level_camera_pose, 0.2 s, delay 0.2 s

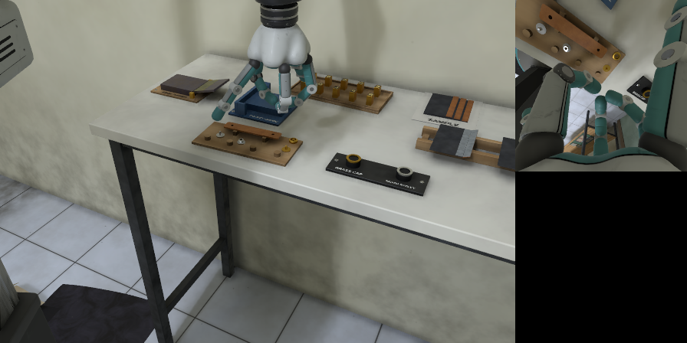R 30 373 733, 0 100 0, 70 0 -71, 12, tips 0 -14 133, 110 -36 132, 8 11 132, -8 11 132, -112 -36 130. Base. Camera 1329, -1 57 82, 100 2 0
R507593433500600500570500429012t500500500i500500500m500500500r500500500l500500500 B500500500

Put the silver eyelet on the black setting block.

R489595442500600500582500443018t500496500i503499498m501502500r498503500l500500499
